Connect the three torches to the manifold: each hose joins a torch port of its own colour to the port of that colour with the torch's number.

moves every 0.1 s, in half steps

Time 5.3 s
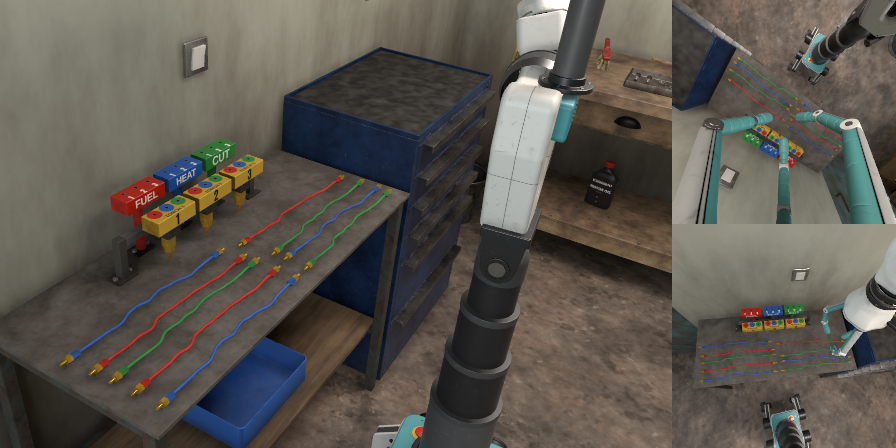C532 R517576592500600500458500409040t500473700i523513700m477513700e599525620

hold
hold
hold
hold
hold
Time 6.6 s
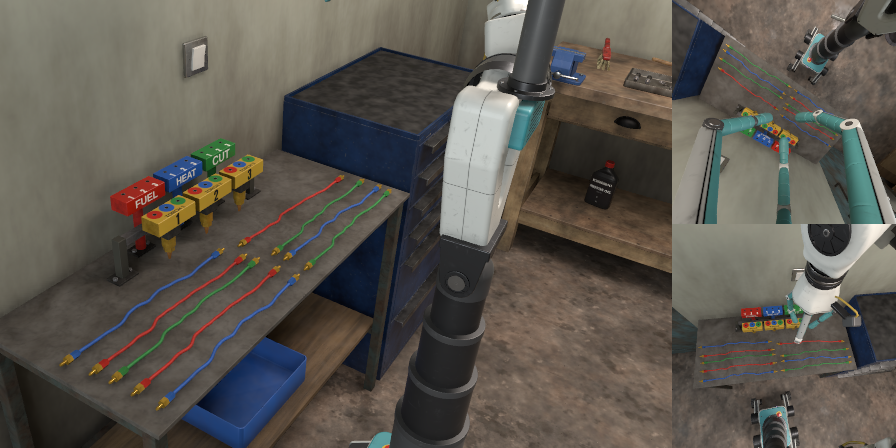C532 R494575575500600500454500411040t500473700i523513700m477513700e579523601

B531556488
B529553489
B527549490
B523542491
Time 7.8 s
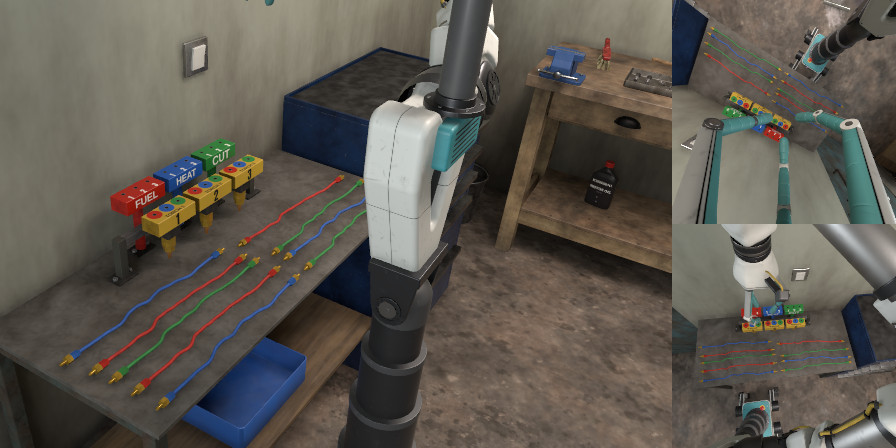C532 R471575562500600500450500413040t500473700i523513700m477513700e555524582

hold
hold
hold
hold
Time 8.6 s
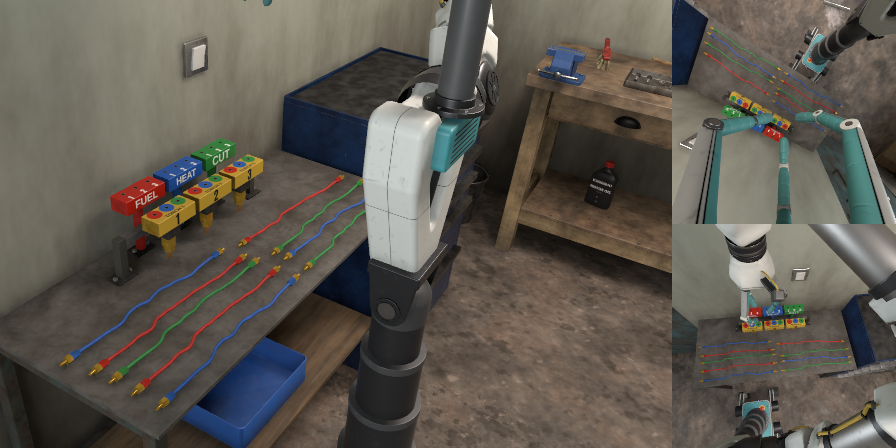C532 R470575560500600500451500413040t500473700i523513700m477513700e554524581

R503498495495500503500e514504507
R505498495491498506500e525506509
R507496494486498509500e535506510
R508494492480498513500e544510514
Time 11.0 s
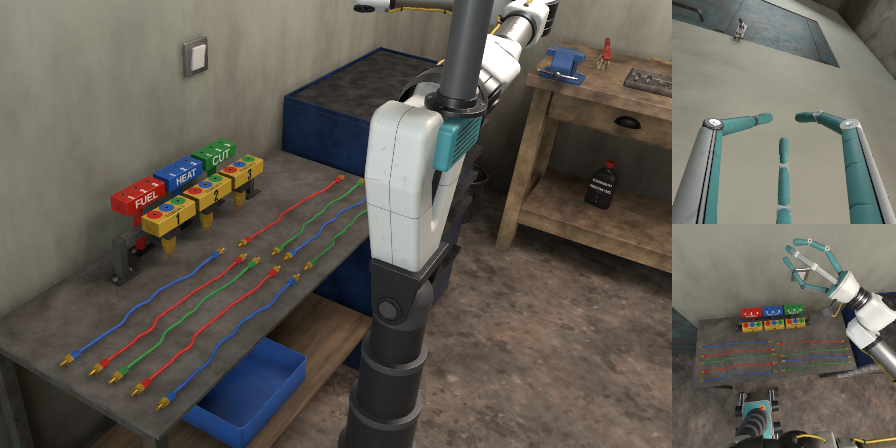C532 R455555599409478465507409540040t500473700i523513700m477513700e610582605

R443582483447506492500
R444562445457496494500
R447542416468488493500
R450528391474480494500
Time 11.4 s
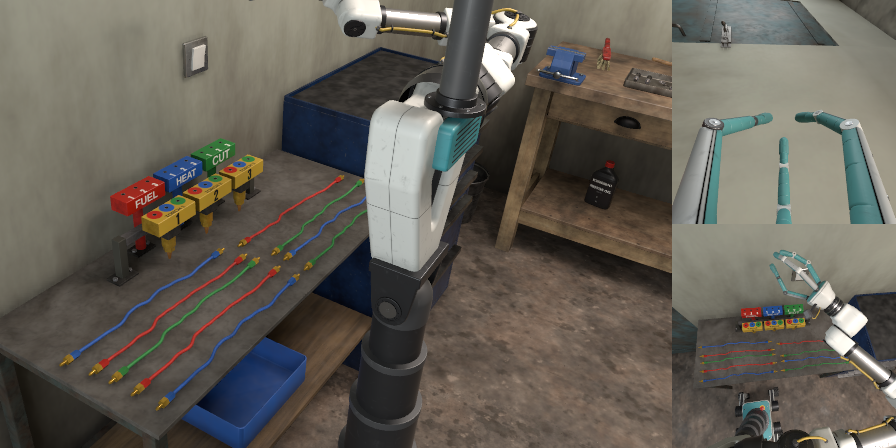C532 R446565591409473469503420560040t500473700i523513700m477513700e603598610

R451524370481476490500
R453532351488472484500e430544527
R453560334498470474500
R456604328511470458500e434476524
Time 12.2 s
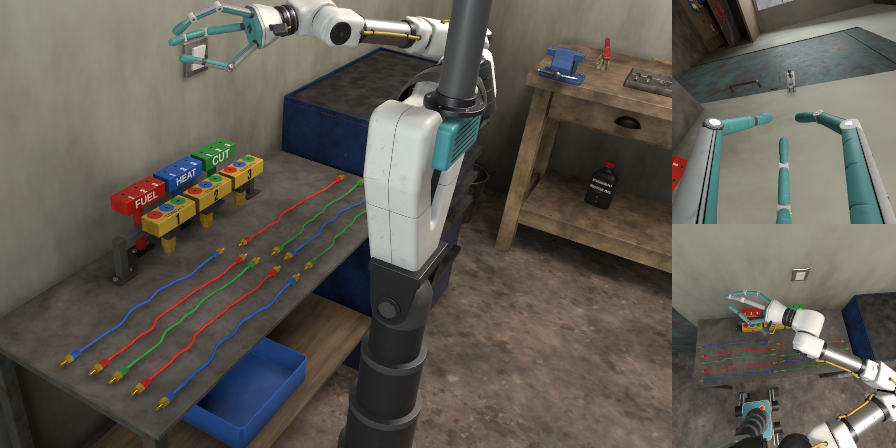C532 R435602552417518447454425548040t500473700i523513700m477513700e581606617

R531688493547492427500e473494506
R545674516546494432500
R555660532544496434500
R565644540543496437500
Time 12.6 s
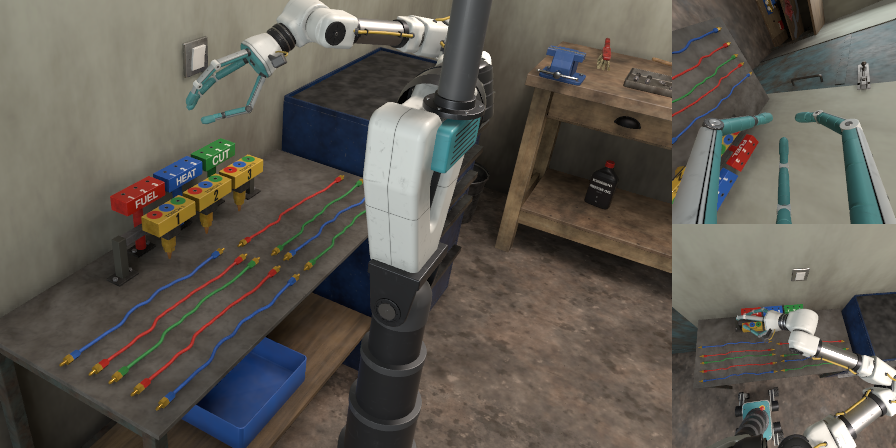C532 R441629554430553453430435531040t500473700i523513700m477513700e577605618

R573630547543496439500
R578614552542496441500
R580598553541496445500
R581580555537496448500
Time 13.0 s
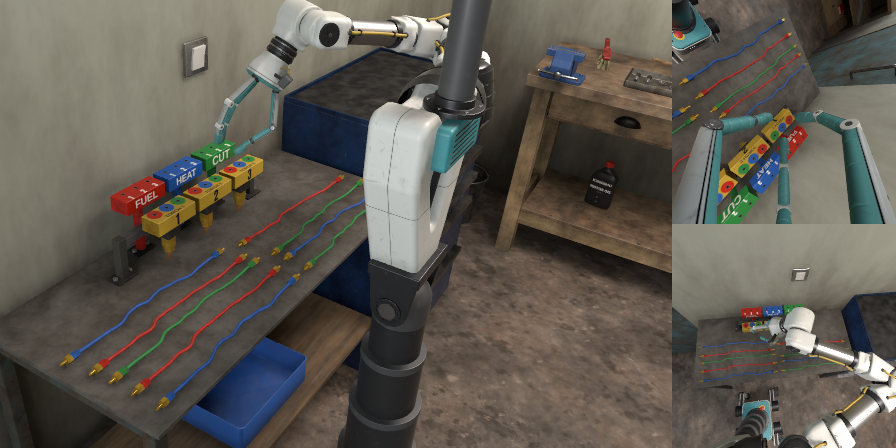C532 R456653564455584468411458515040t500473700i523513700m477513700e573605618

R581566555534498453500
R578554554533498455500
R573542551530498460500
R569532548528496463500
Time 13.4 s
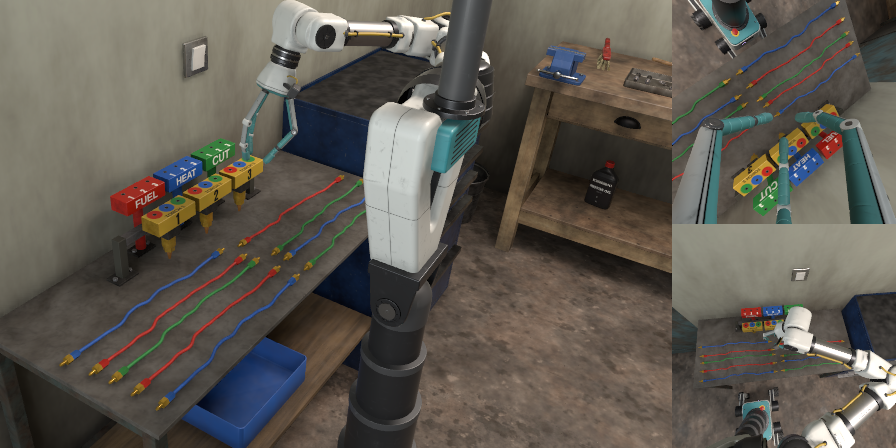C532 R469663574477596483403478508040t500473700i523513700m477513700e571605619

R561524543525496467500
R554516539522498470500
R549512532519498475500
R541506527515498478500
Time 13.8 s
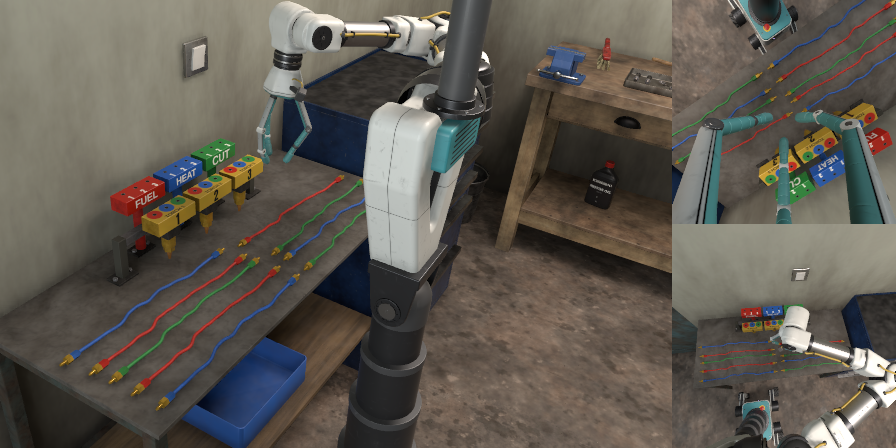C532 R479666581492600494400493505040t500473700i523513700m477513700e569605619

R532502521512498483500
R524500515509500488500
R516500509506500492500
R509498504505500495500
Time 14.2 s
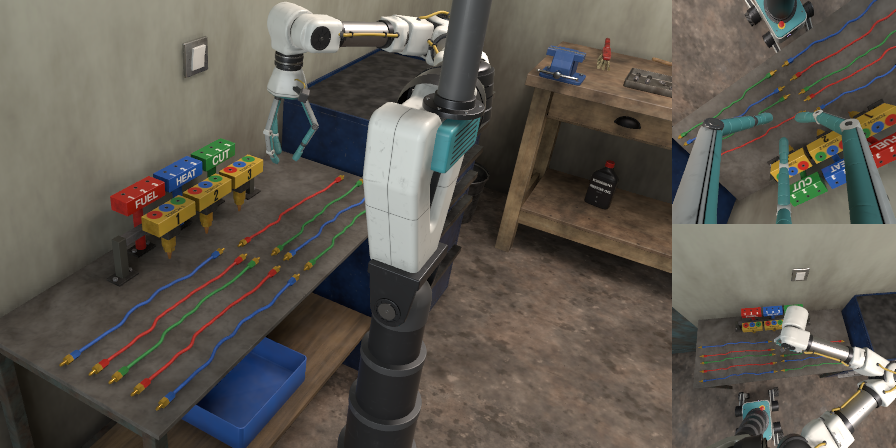C532 R483667585499600499400499504040t500473700i523513700m477513700e568604619

R504498499
hold
hold
hold
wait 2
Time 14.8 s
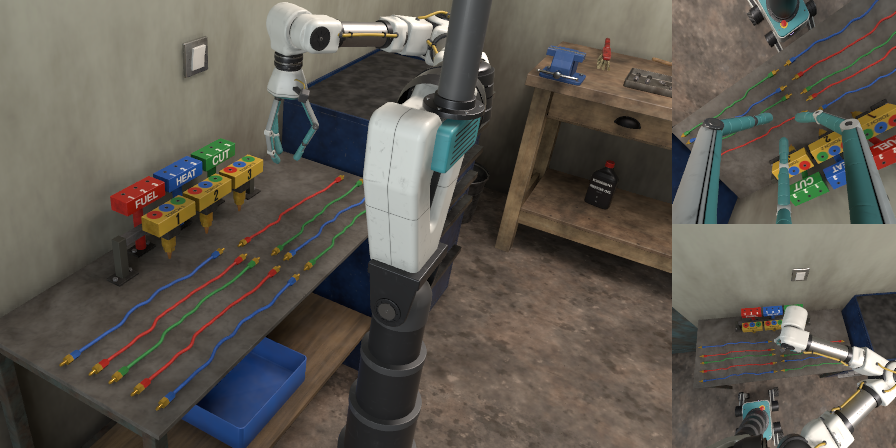C532 R484667585500600500400500504040t500473700i523513700m477513700e567604619

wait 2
R505522495498500500500
R506550492497500503500
R512586491
R514610491495500503500e540530495
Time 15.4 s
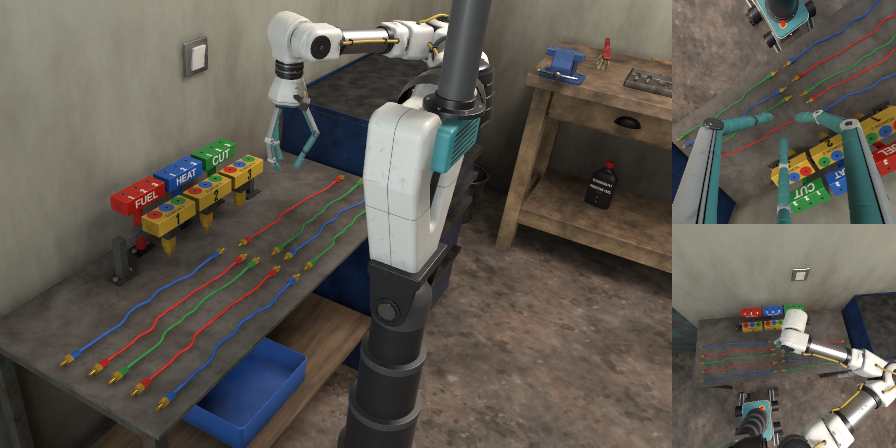C532 R484673584499600499400499504040t500473700i523513700m477513700e569607619

R518632490493500506500e543532492
R520644489493500506500
R522652489493500506500
R522652489493500506500
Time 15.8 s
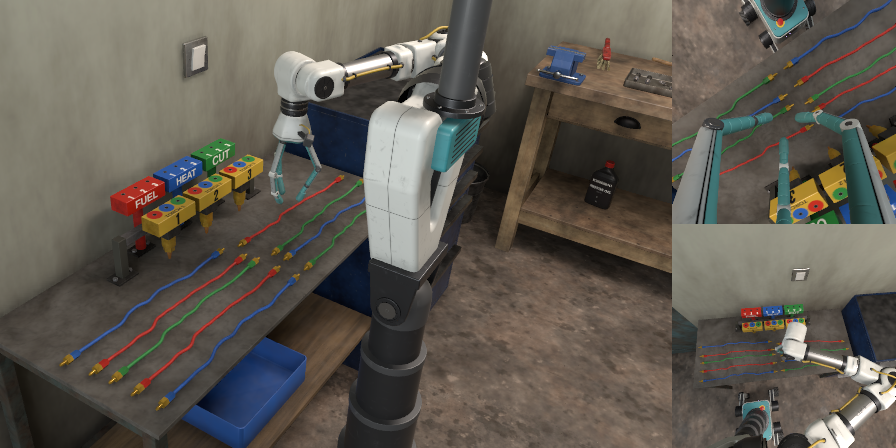C532 R487695583497600495400497504040t500473700i523513700m477513700e574613618

R520642489493500506500
R519628492493500506500
R515606492495500505500
R511582493495500505500
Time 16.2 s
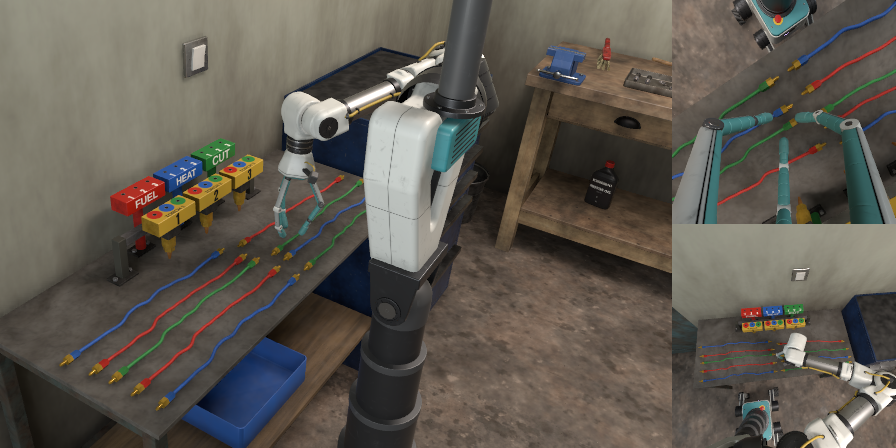C532 R489716582495599491400495505040t500473700i523513700m477513700e576619616

R507552494
R505526495
hold
hold
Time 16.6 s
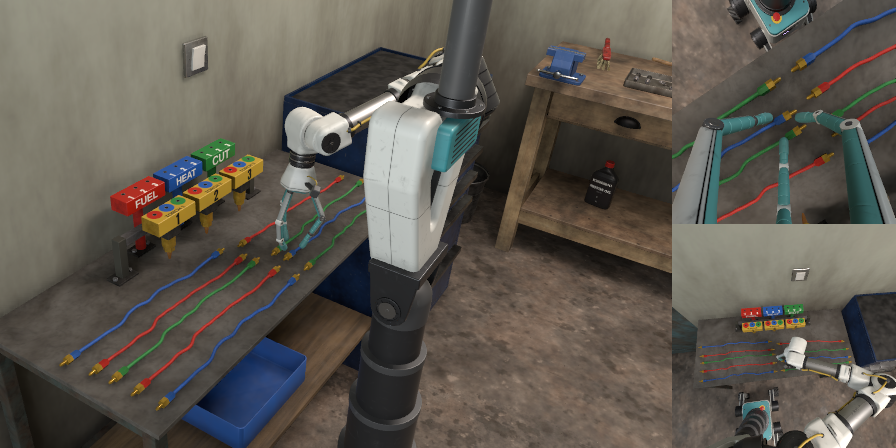C532 R490723581493599489400494504040t500473700i523513700m477513700e577621615

hold
hold
R501510496500502500500
R503522493
R503528493
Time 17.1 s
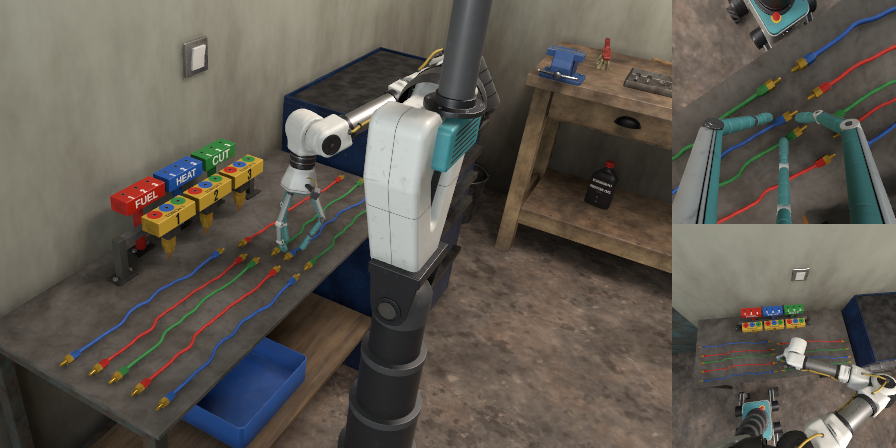C532 R490725581493599489400494505040t500473700i523513700m477513700e577622615

R503526495
R501522496
R501516498
R500512498
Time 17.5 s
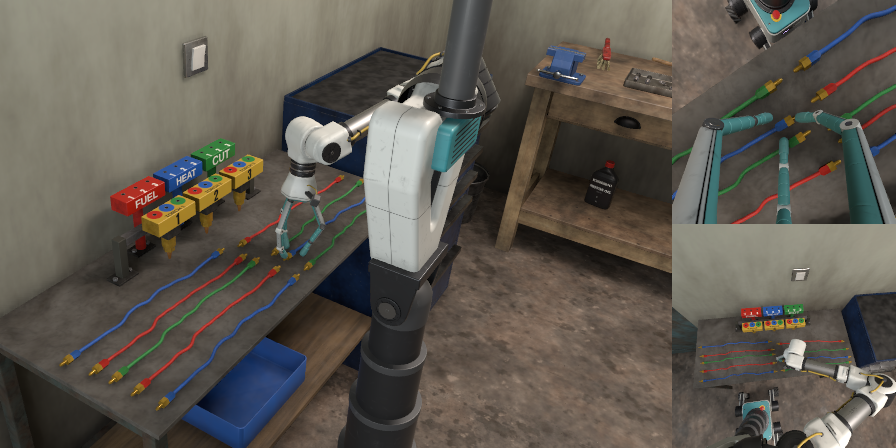C532 R491729580493599489400494505040t500473700i523513700m477513700e576624615

R500508498
R501506498
hold
Ri498500500
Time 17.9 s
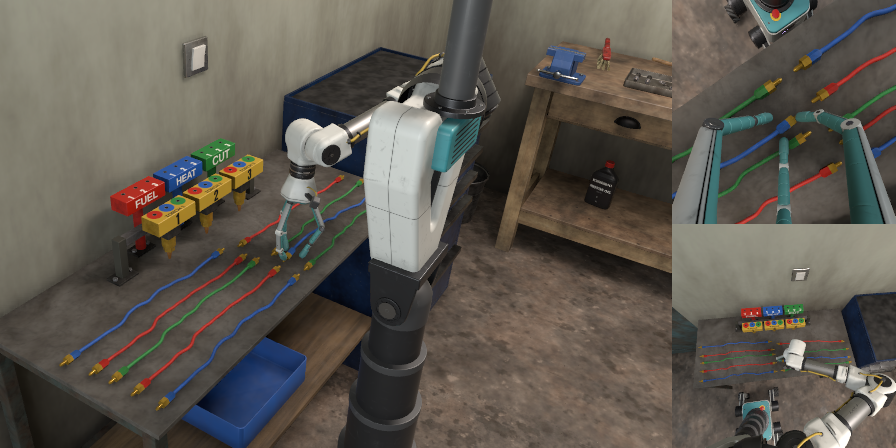C532 R490730580493599489400493505041t500473700i524513700m477513700e576624615

hold
hold
Rt500514500m512494500
hold
hold
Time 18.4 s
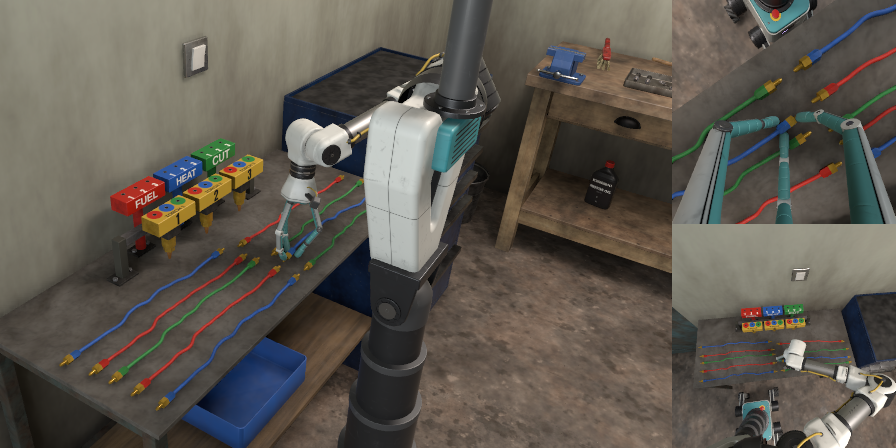C532 R490730580493599489400493505025t500486700i524514700m487508700e576624615

hold
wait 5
R504500501489500507500
R507500504476500514500
R508500508466500522500
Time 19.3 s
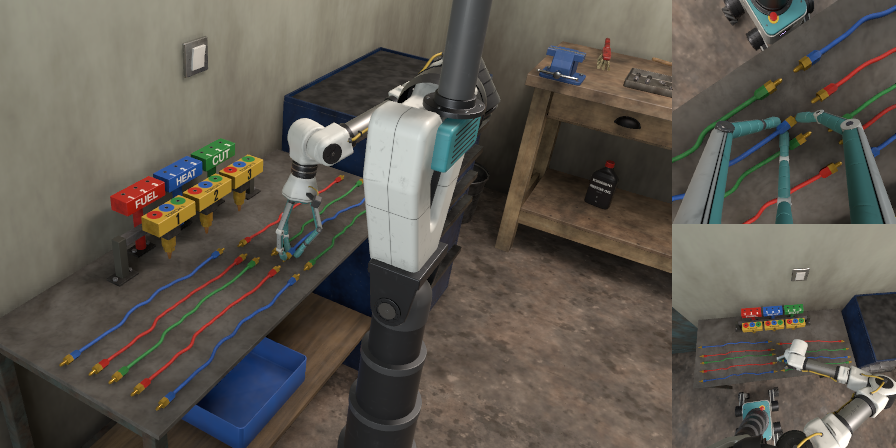C532 R491730580490598484401491506023t500487700i523514700m489507700e579623615

R509498510463502525500
R509498510461502528500m500498499
R506500509461502528500t500499499
R506500509461500528500t500498499m500497499
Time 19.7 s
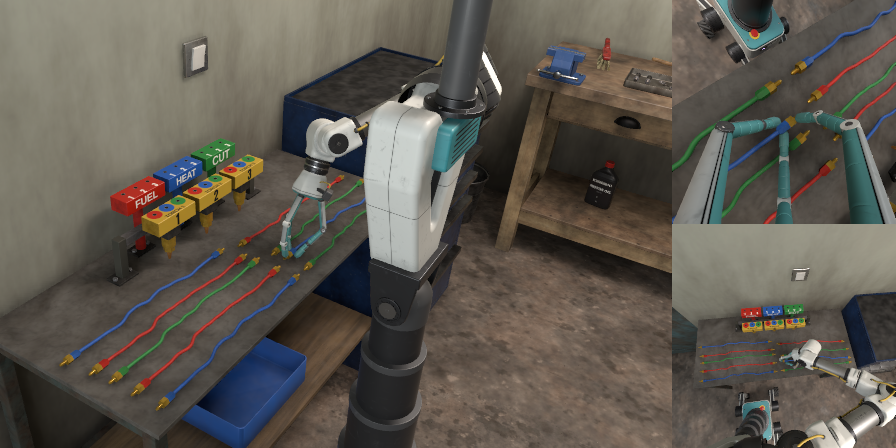C532 R491730581477591464403479509022t500487699i523514700m488507699e587618614

R507500511461500528500
R507500511461500528500
R506502509461500526500t500501501m501499500e494504501
R506502507459500526500t500502502m501501501
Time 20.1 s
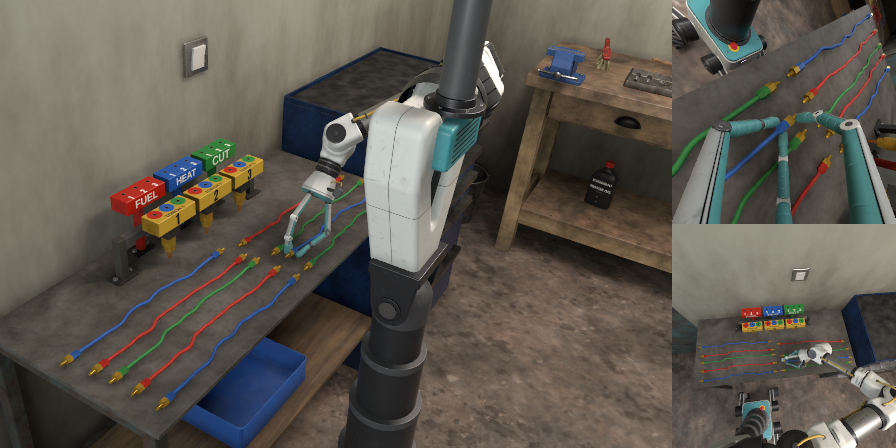C532 R492730581465577446406468515022t500486699i522513700m488505699e589617614

R503502505459500528500t500502503m501502502
R501502504459500528500t500502502m501502501
R500502502461500528500
R500500500472500521500t500499498m501499498
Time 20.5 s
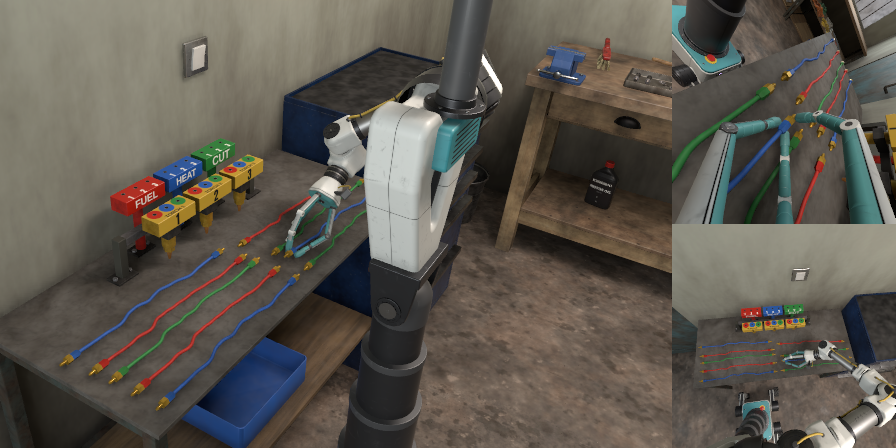C532 R492729582457560433411461522022t500488702i522513700m489508701e586622613

Rt500498497m501498497
Rm500497498
R499496496m498497499
Rm498499500
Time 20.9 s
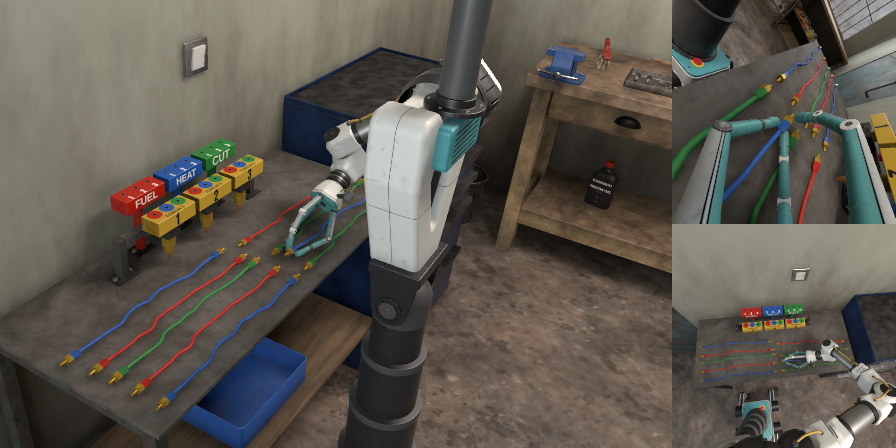C532 R491729582453550428414457526022t500486699i522513700m489506698e585625613

Rt500501500m499500501
Rt500501501i497498500
Rt500502501i492495500m501500501
R501496498i489493500
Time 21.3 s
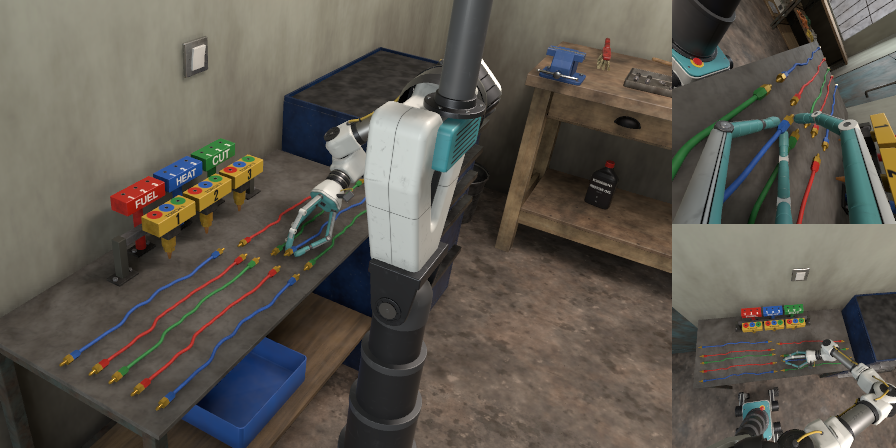C532 R491729582453550428414457526019t500487700i519511700m489506699e585625613

Rt500504499i497498499m503499499
Rt500510497i494496497m510494497
Rt500513496i490494495m514492495
R499496496t500512496i489493496m515491495
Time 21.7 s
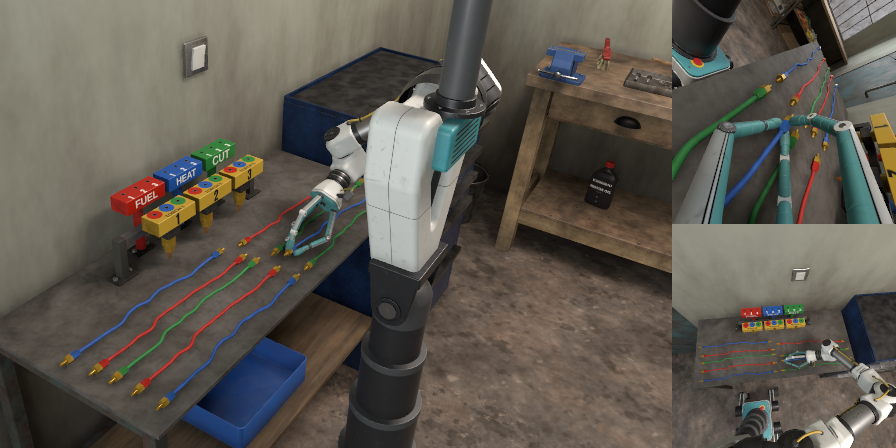C532 R491729582453550427414457526011t500490699i514508698m491507699e585625613

Ri490494496
R499494496t500510497i491495497m512491495
Rt500508497i494497498m510492495
Rt500507497i496498499m509493496
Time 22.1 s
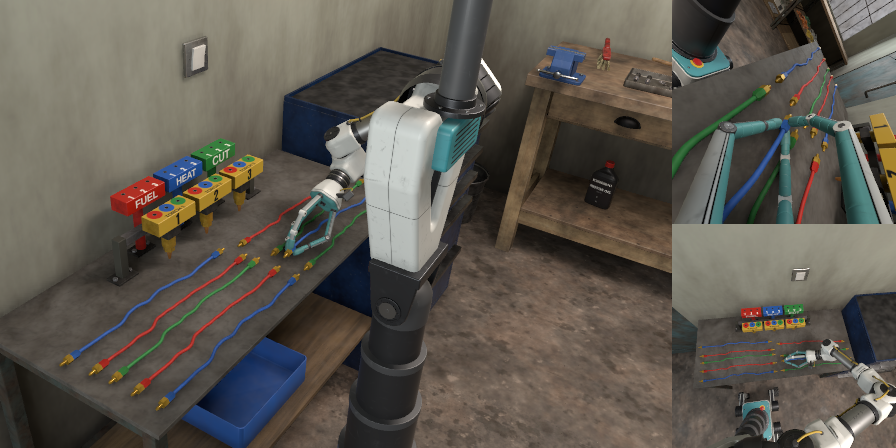C532 R491728582453550427414457526009t500491699i512506697m492507700e585625613

Rt500506498i497499500m507493497
Rm507494497
Rt500507498i496498499m508493497
Rm508494497
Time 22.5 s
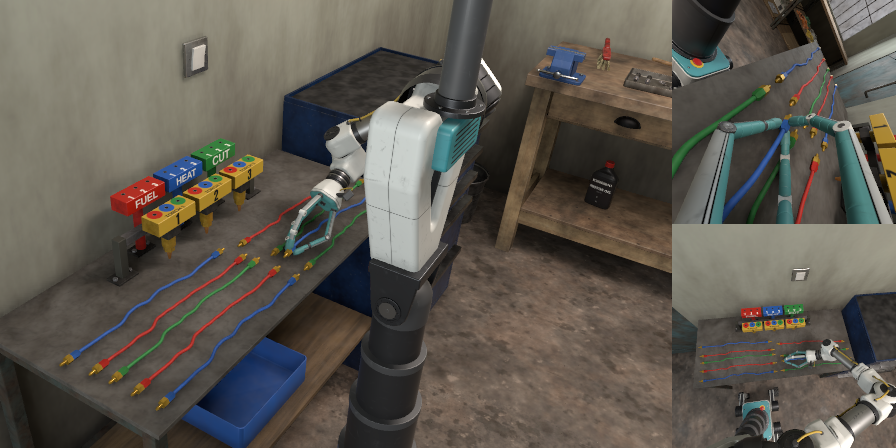C532 R491728582453550427414457526010t500490699i512507698m492507700e585625613

R501494498t500508497i494497497m510492495
R501480496504502491500t500516493i484491493m520487490
R499458496508504482500t500525489i474485488m531481483
R496430493517506467500t500529486i469482484m535478479
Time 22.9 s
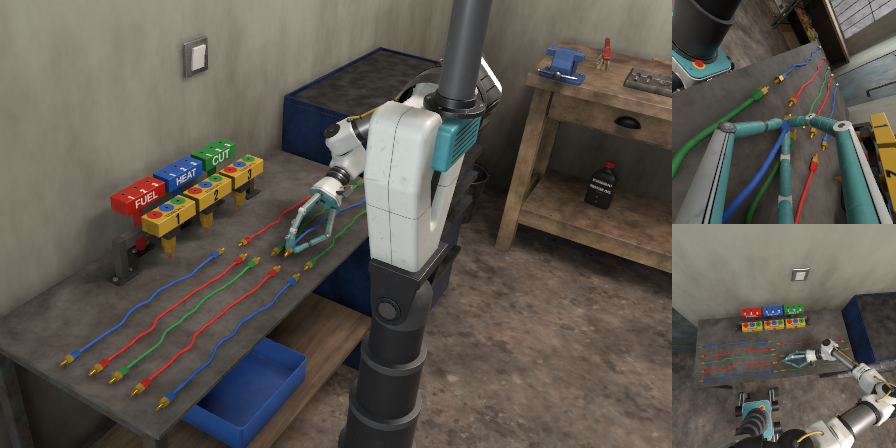C532 R491726582454553428412460526008t500492698i512506697m493507699e586623613

R492406492524510455500t500530486i466480482m538475476
R475394481531514448500t500531485i463479480m540473474
R454392472534516443500t500529487i465480482m537474477
R431398461537520440500t500529486i465480481m538474476
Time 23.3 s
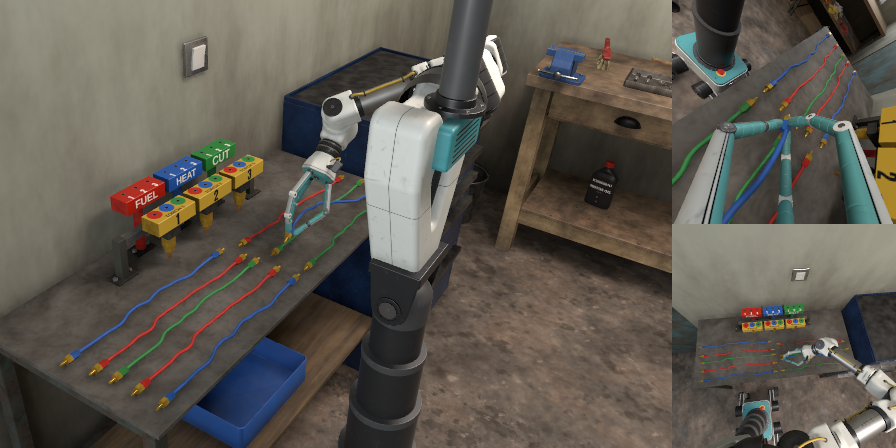C532 R490713580467572439406480526008t500493698i511506697m493508699e591613614

R404404450541524439500t500524490i471484486m532477481
R384410443547528438500t500529487i465481482m537474477e342520527
R368412436549530439500t500532484i461479478m541472472e287516521
R359412434552530443500i461478478m542472472
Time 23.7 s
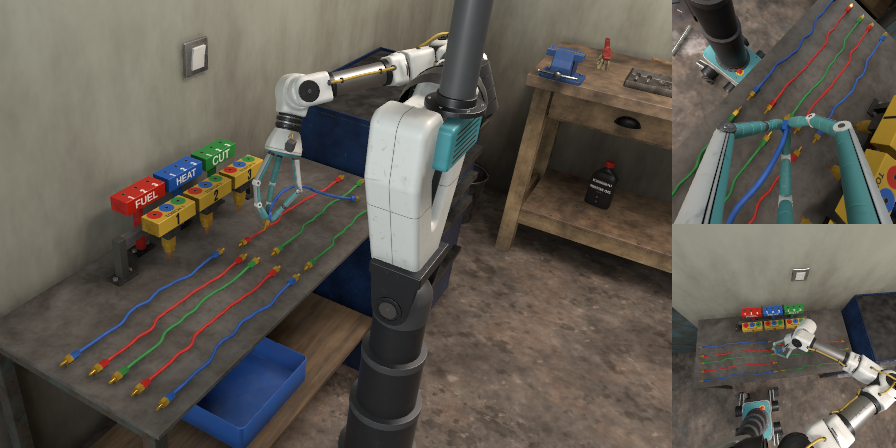C532 R475700573490591461407505536008t500493698i511506697m493508699e570615618

R359412434553530446500
R360410438552528451500m542471472
R361412442551526453500
R357418451548524458500t500531485i461479478m541471473e257446399
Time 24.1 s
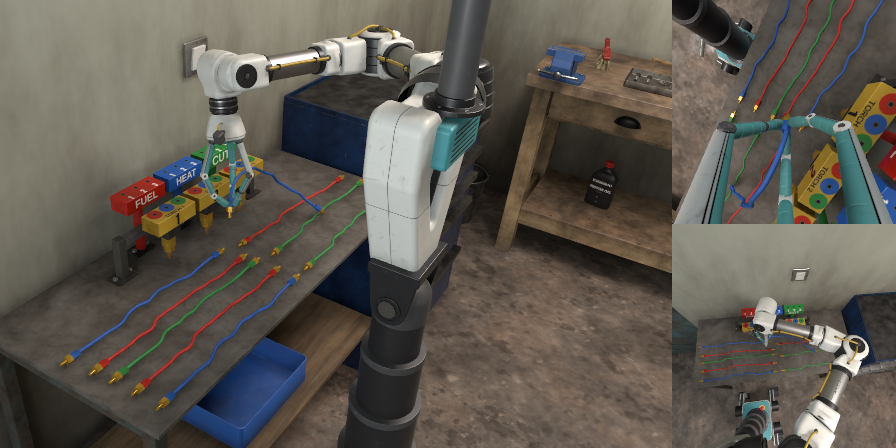C532 R454688566513598487417518553007t500493698i512506697m493508699e528612612

R353434469543520465500t500524490i469484485m532476480e279428381
R352454489537516473500t500523491i471485486m531477482e314430373
R362476508530512479500t500522491i472486487m530477482e347438371
R381496519522510487500t500525489i469484484m533476479e378456381
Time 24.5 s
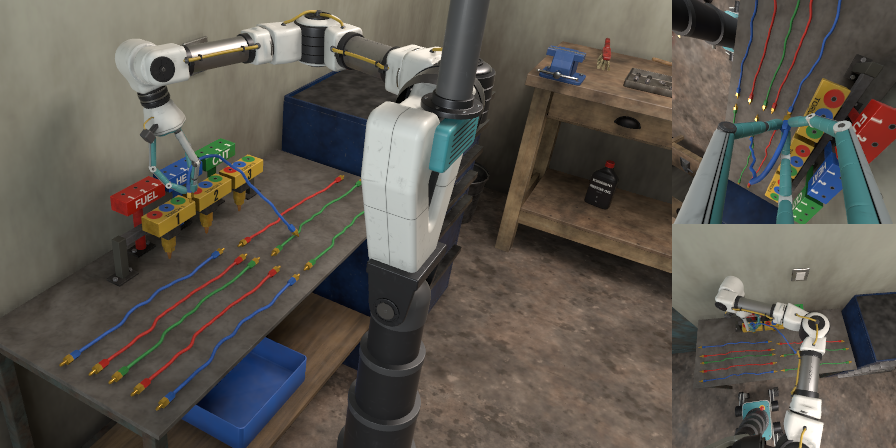C532 R432679564530595505426520565008t500492698i511506697m493508699e495602593

R414518520515506492500t500529487i465482482m537474476e417486408
R446526517510504498500t500532485i461480479m541472473
R475524508i460479478m542471472
Rt500527488i465482482m537474477
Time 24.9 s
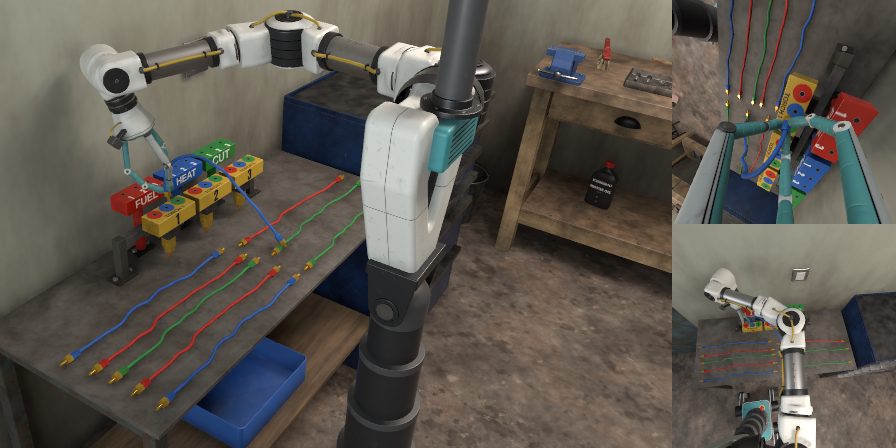C532 R421683567535593510429519568007t500493698i511507697m493507699e485600581

Rt500521491i472486487m530478482
hold
Rt500522491
hold
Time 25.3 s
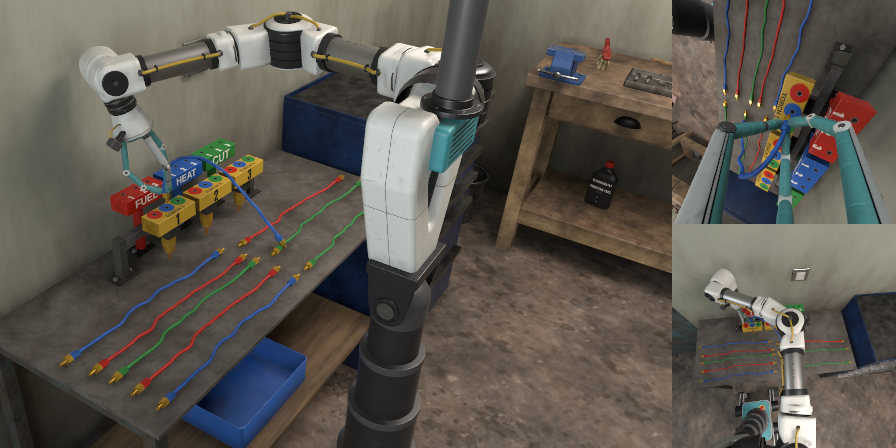C532 R420684568534593511429518568008t500492698i511507697m493507699e485601580

R501498498502500501500
R504498493508498508500
R506500490514496515500
R507504488517496519500
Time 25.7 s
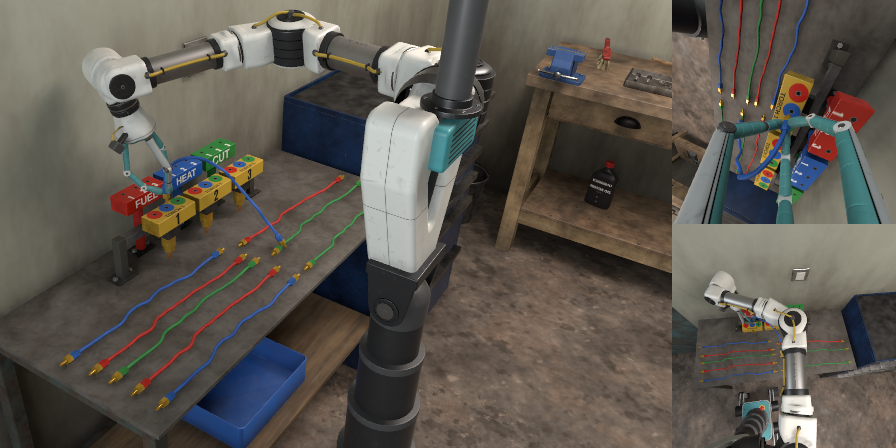C532 R420684567529594515427512568008t500492698i511507697m493507699e486600582

R506508490514496517500
R504512493
R503514495
R501516496
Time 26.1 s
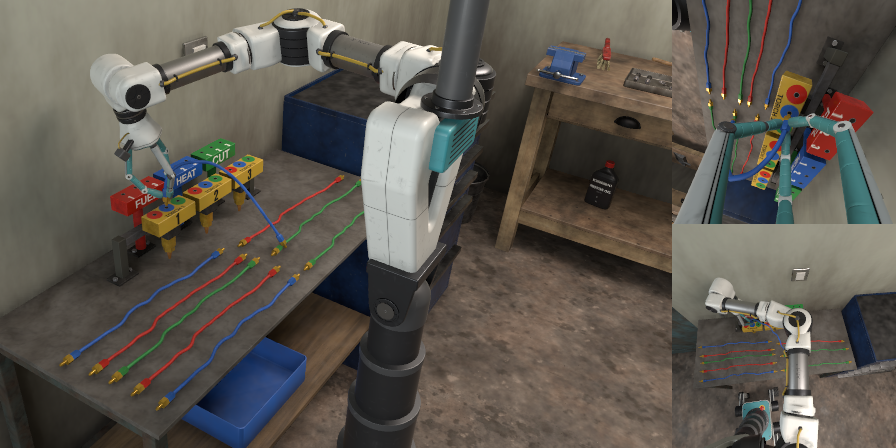C532 R420686567523595520426504567008t500492698i511507697m493507699e488600585

R501516496
R501518496
R501518498502500500500
R501516498t500523491i471486487m532478481
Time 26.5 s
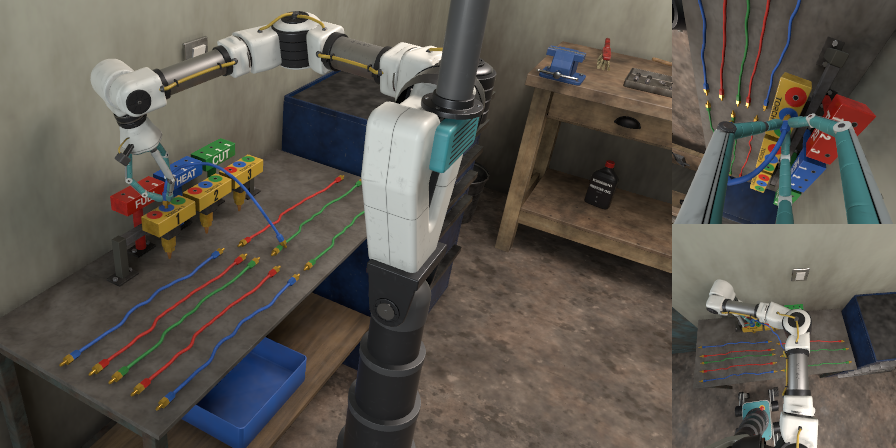C532 R420688567523595521426503567008t500492698i511507697m492507699e488601585

Rt500526488i467483483m536475477
Rt500530486i463481480m540473473
Rt500532485i461480478m543472471
hold
hold
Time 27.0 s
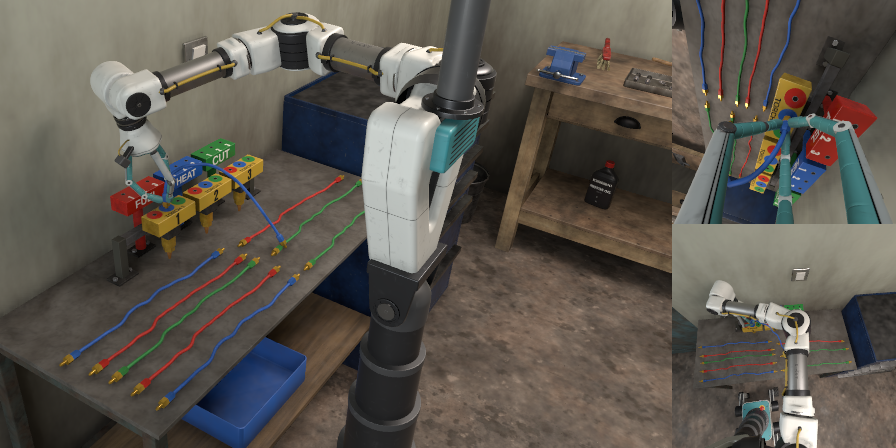C532 R420689567523595521426503567007t500493698i511507696m493507699e488602584

R504504499492500508500t500529487i464481481m540474474
R504504501483500516500t500525490i469484485m535476479
R507504503477500524500t500522491i472486487m532478481
R507504503476500528500t500520492i475488489m529480483e569506566
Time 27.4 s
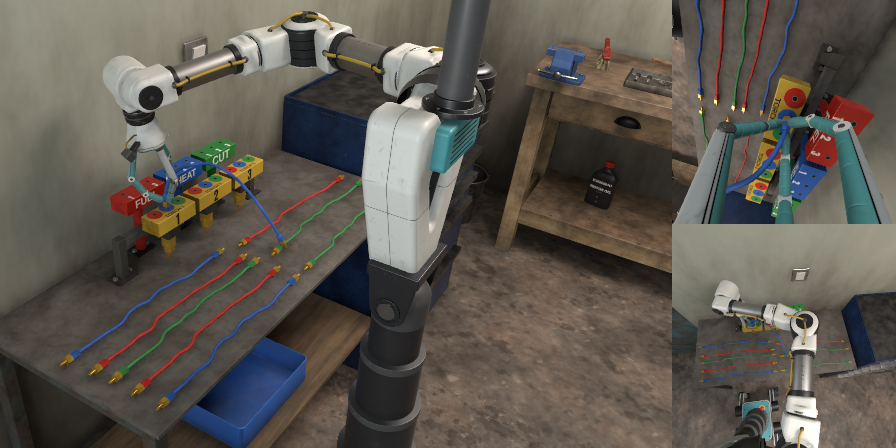C532 R421689567515598513426502567007t500492698i511507697m492507699e492602590

R507504503474500529500t500518493i477489490m527481485
R506504501474500529500t500517494i478490491m526482486
R504504499480500521500i479490491m525483487
Rt500516495i480491492m524484488
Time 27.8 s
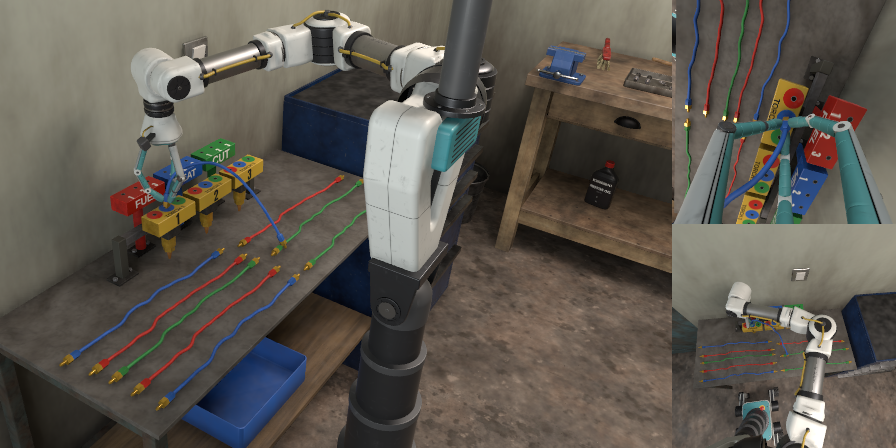C532 R421689567502600501426500567008t500492698i511507697m492507699e503603599

hold
Ri481491492
Rt500516494m523485488
hold
R496504491t500519493i478489490m527483486
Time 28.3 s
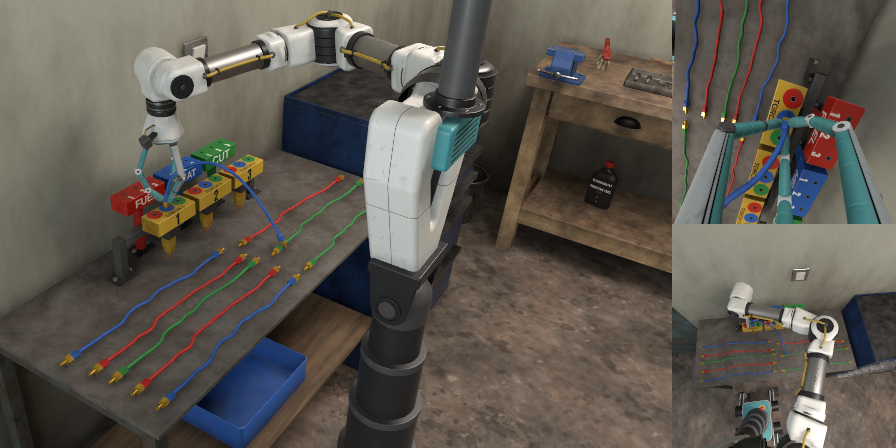C532 R421689567501600500426500567008t500491699i511506697m492506699e505604600

R493504489t500524490i473486486m533480482
R493504487i472485486
Rt500524490i471485486
hold
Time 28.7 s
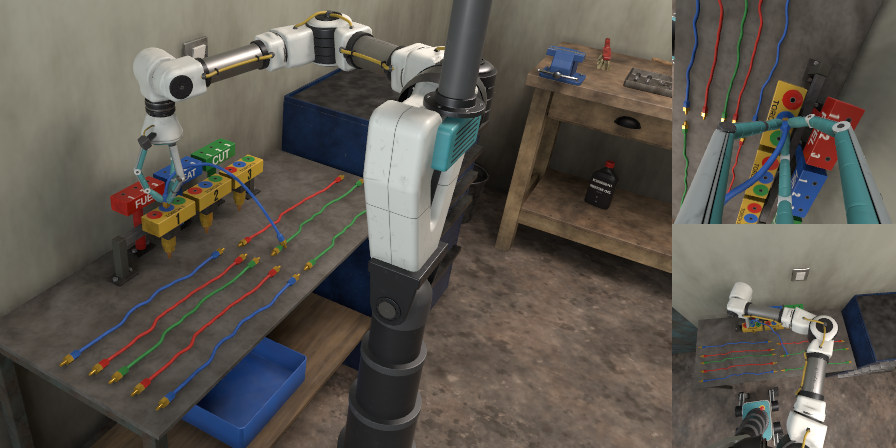C532 R421689567501600500426500567007t500492698i510506697m492506698e504604600

hold
hold
hold
R496510493t500528488i467482482m538477478
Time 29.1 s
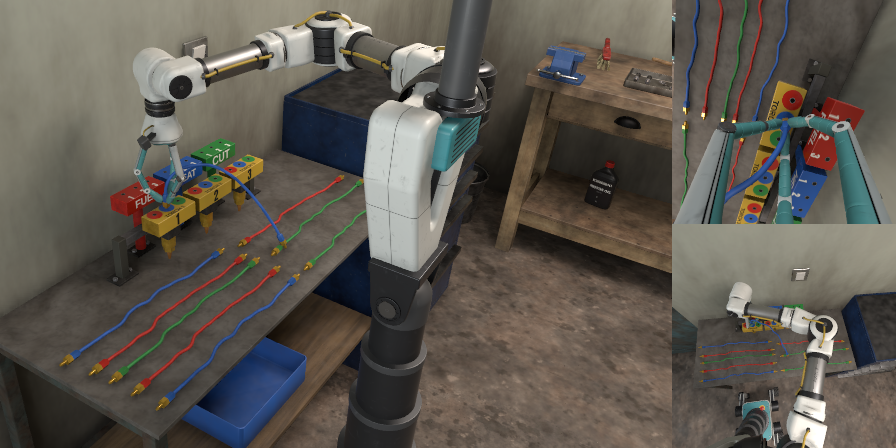C532 R420689567501600501426500567007t500492698i510506697m492506698e504604600

R496516493t500531486i463480479m541475475
R498522492i463479478m542475474
R498528492
R499532494t500532485i462479477
